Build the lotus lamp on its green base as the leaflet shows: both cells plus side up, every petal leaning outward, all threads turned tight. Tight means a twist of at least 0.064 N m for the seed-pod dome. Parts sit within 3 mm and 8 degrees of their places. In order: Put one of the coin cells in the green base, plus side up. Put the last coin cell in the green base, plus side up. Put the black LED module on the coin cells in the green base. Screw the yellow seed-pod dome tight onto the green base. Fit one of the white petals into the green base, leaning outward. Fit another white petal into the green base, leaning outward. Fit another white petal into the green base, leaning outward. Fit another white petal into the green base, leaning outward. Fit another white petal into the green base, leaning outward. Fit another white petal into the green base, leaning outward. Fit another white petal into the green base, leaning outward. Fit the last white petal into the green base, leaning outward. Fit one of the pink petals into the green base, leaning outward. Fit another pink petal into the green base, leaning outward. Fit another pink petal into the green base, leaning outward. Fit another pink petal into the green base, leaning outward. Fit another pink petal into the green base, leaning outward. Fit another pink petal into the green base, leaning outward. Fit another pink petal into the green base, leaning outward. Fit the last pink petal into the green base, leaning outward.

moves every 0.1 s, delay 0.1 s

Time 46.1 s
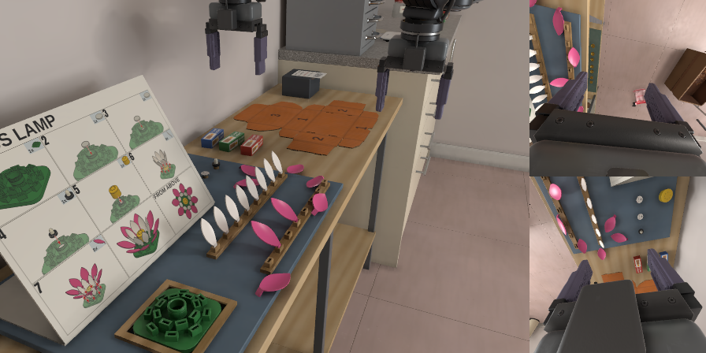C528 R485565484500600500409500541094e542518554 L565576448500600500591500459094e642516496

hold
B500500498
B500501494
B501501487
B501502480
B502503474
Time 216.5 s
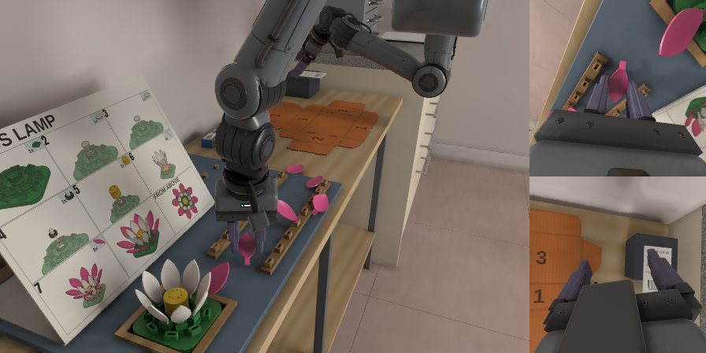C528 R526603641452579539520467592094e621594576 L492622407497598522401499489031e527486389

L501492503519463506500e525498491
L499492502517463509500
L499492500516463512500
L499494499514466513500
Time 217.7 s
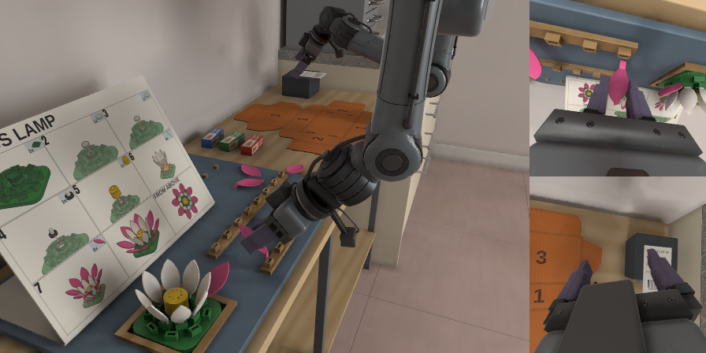C528 R526603641452579539520467592094e621594576 L493618407436571528460500409031e541494382

hold
L500501500
L500502500e494501501
L500503500500499499500e491502502
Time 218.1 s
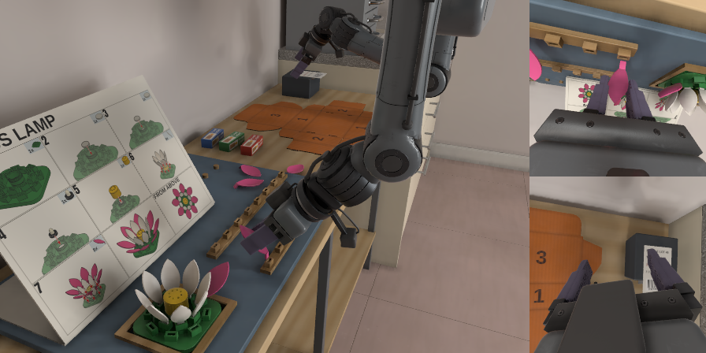C528 R526603641452579539520467592094e621594576 L493619407436571528459500409031e541494382

L500503500e491502502
L500503500500500500500e491503502
L501503500e491504502
L501503500e492504502
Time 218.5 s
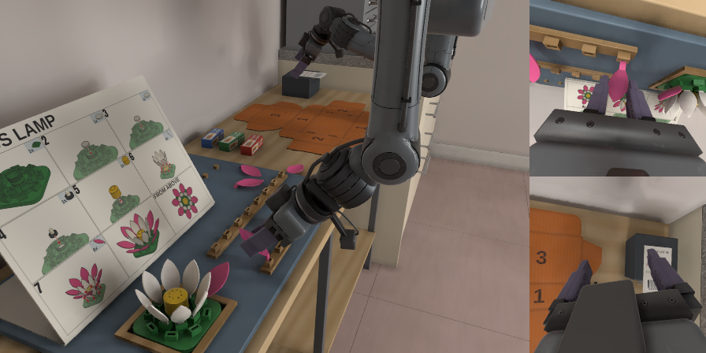C528 R526603641452579539520467592094e621594576 L493620407436572528460500408031e537495383

L500503500e492504502
Le496503501
hold
L500500500
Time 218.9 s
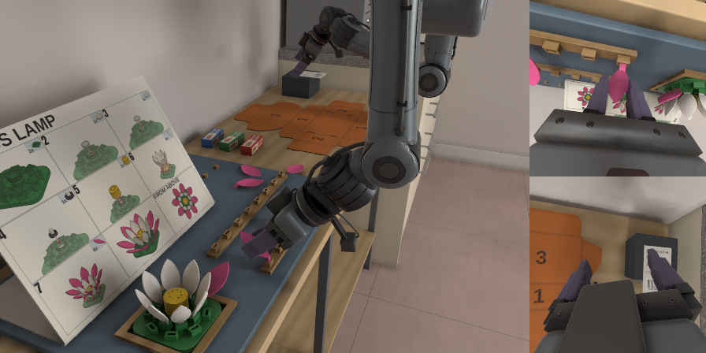C528 R526603641452579539520467592094e621594576 L494621407436572528460500408031e534497384

hold
hold
L500502500
L500503500500500500512
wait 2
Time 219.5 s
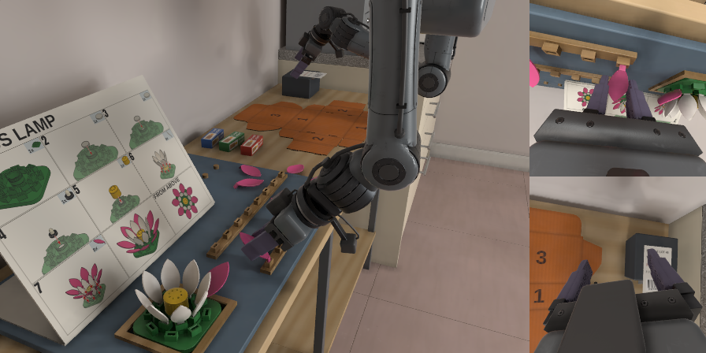C528 R526603641452579539520467592094e621594576 L494622407436572528460500408031e534498384

hold
hold
hold
L500500500500500499500
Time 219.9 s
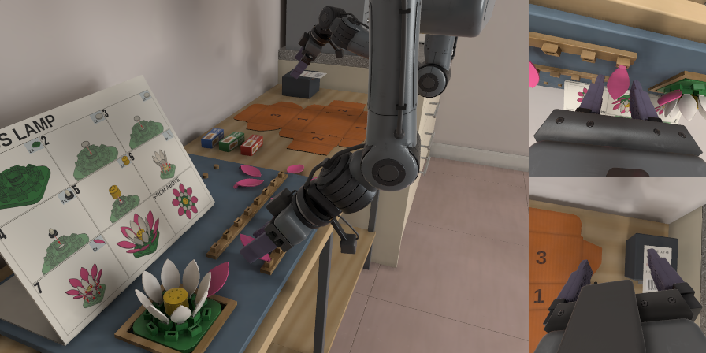C528 R526603641452579539520467592094e621594576 L494622407436572528460500408043e533498384

L499501500498500495500
L499501501496500490503
L498500501494500487500
L498500501494500486500
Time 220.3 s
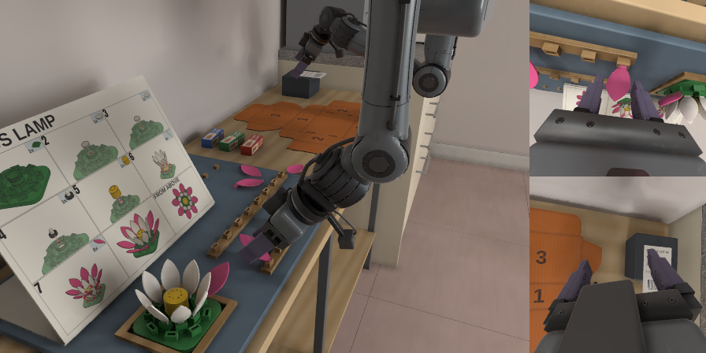C528 R526603641452579539520467592094e621594576 L493622407440576526460500408046e535494384

L499500501494500486500
L499500500493501485500
L499500500493501485500
L499500500494500485500
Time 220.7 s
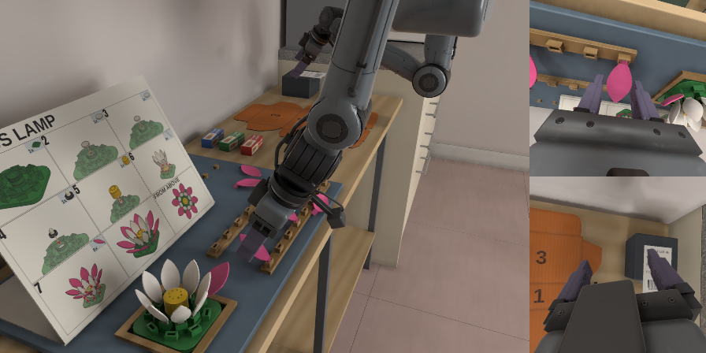C528 R526603641452579539520467592094e621594576 L493622407457588519460500408046e537486385

L499500501494500485500
L499499501493500485500
L500499500494500487500
L500499499495500490500
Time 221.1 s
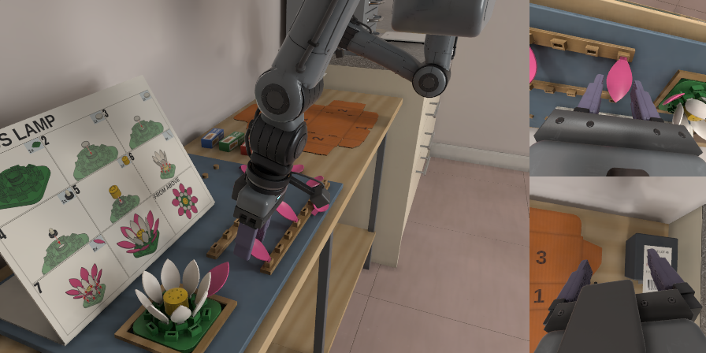C528 R526603641452579539520467592094e621594576 L492622408478597510459500409046e534485387

L500499499497500494500
L500500500
hold
hold
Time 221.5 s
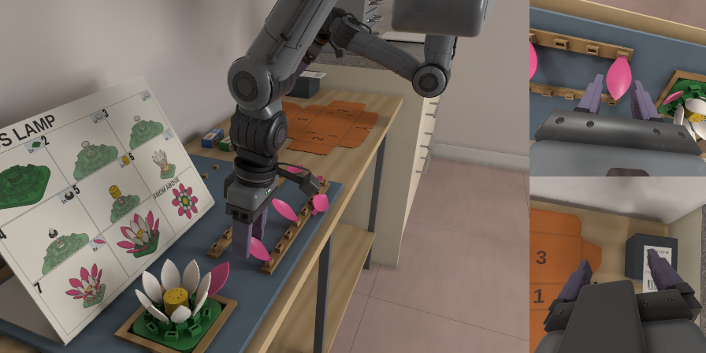C528 R526603641452579539520467592094e621594576 L492621408490599504460500409046e532487387

L501502500
L502504500499500501483
L502504500
hold
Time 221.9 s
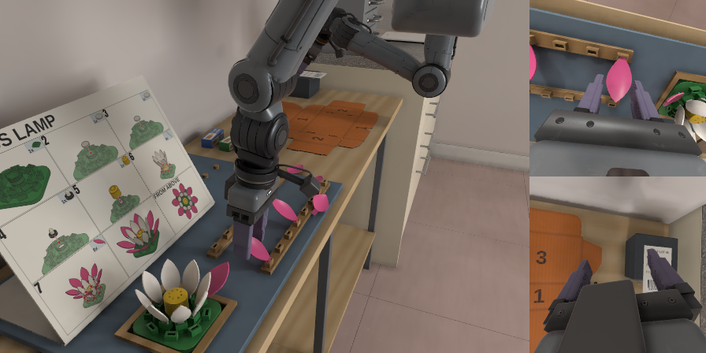C528 R526603641452579539520467592094e621594576 L492622407490599504460499409046e531487387

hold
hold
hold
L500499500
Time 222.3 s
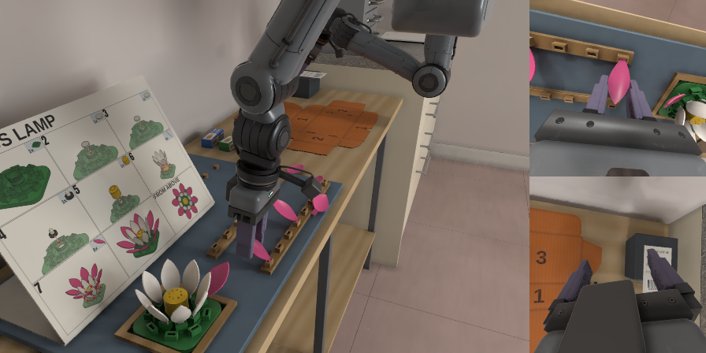C528 R526603641452579539520467592094e621594576 L492623408489599503460499409031e531487387

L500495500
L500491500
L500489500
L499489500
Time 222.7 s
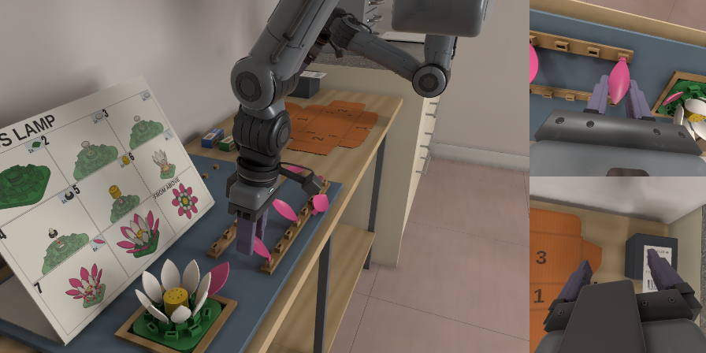C528 R526603641452579539520467592094e621594576 L493621408489599503460499409031e532486387

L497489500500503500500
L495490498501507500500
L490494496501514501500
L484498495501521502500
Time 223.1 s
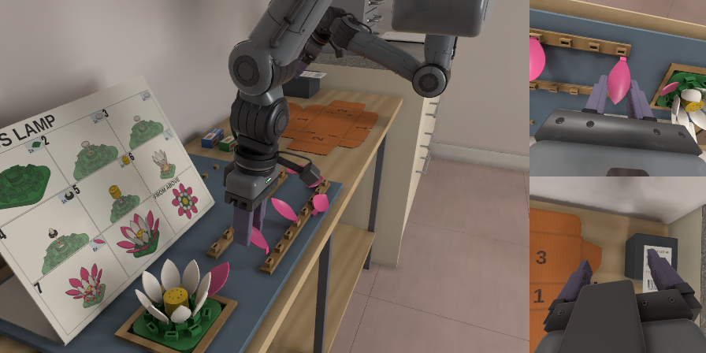C528 R526603641452579539520467592094e621594576 L491616407490599504455499411033e534482387

L477501494502529502500
L471502492502535502500
L467502491502539502500
L467502490503539501500
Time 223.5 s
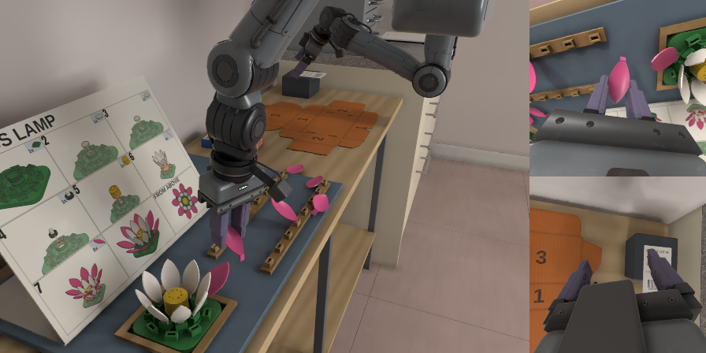C528 R526603641452579539520467592094e621594576 L482616404490599511422499437031e531485388

L473501488503536501500
L480500485503532501500
L487501485502525501500
L492503487501517500500
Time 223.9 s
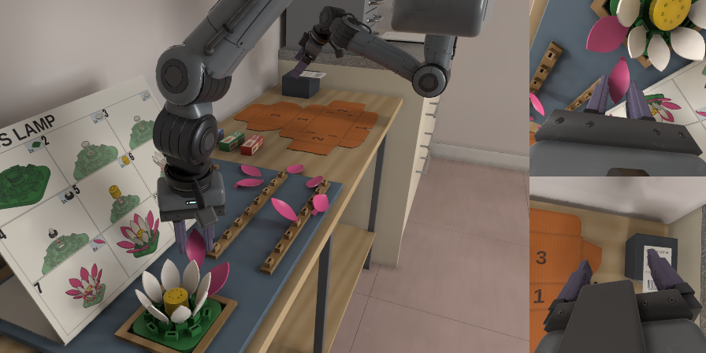C528 R526603641452579539520467592094e621594576 L470616399497598520401500486031e524491389

L496504491500509500500
L498505494
L500504496500501500500
hold
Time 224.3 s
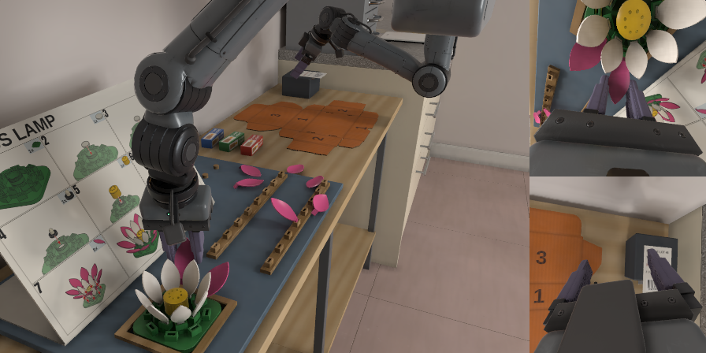C528 R526603641452579539520467592094e621594576 L468618395501598521400500503031e521495390

hold
hold
L500500499
L500501498500500499500
L500502499
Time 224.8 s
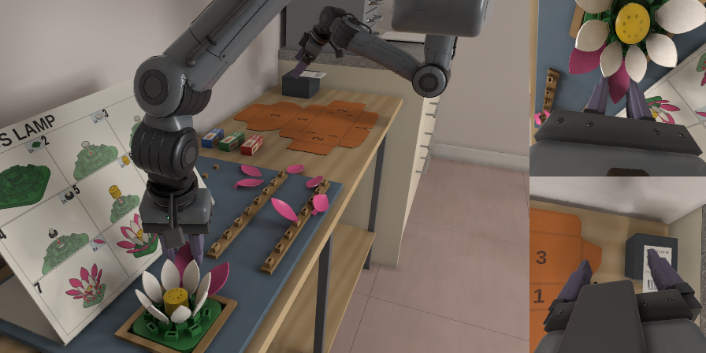C528 R526603641452579539520467592094e621594576 L468618394501598521400500503031e521495390

L500503500
L500503500
L500503499
L500503499
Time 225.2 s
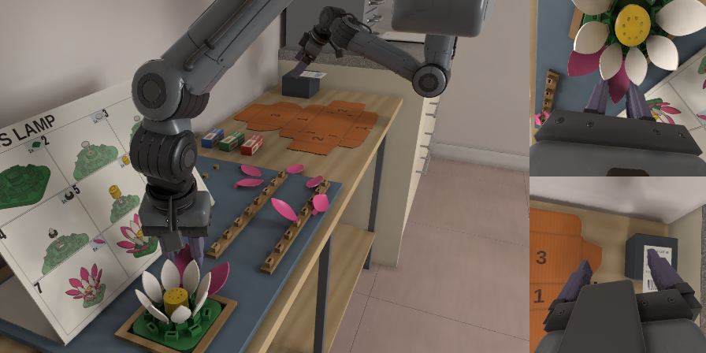C528 R526603641452579539520467592094e621594576 L468620394502598521400501503031e520497390

L500504500
hold
hold
hold
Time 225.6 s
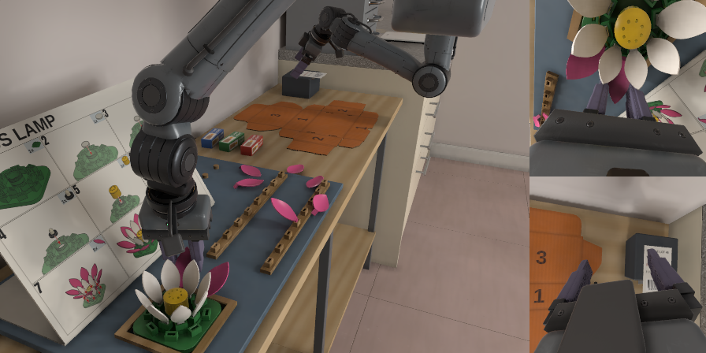C528 R526603641452579539520467592094e621594576 L468621394502598521400501503031e520498390

L500501500
L500503500500500500512
hold
hold
hold
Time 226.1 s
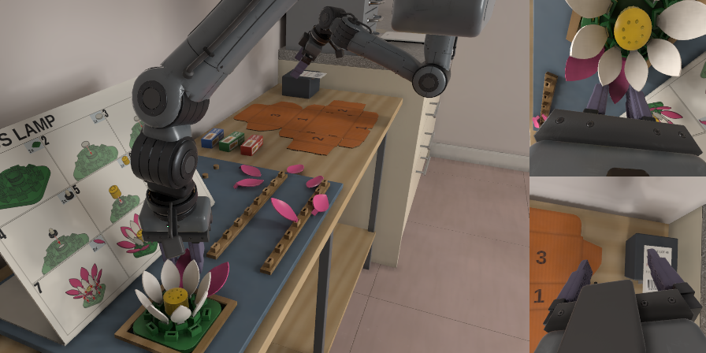C528 R526603641452579539520467592094e621594576 L468622394502598521400501503031e520498390

hold
hold
L500499500
L500492502
L501484505500499500503
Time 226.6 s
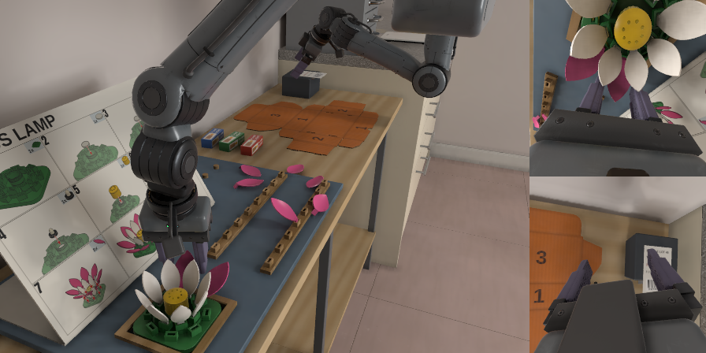C528 R526603641452579539520467592094e621594576 L468621394502598521400501503043e520498390

L503482509499495500500
L508484513498490500500
L516488521496481499500
L523490528494473499500
